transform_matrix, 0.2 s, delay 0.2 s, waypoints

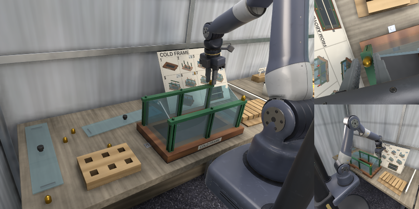R 478 -136 172, 0 -17 -99, -100 1 0, 26. Base. Camera -154 569 504, 74 -49 -46, -53 -85 6
matrix: -0.005 -1.000 -0.005 0.478 -0.986 0.006 -0.169 -0.136 0.169 0.004 -0.986 0.172; gripper: 0.026
base: 0.000 0.000 0.000

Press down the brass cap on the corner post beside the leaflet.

matrix: -0.006 -1.000 -0.003 0.478 -0.986 0.006 -0.168 -0.136 0.168 0.002 -0.986 0.182
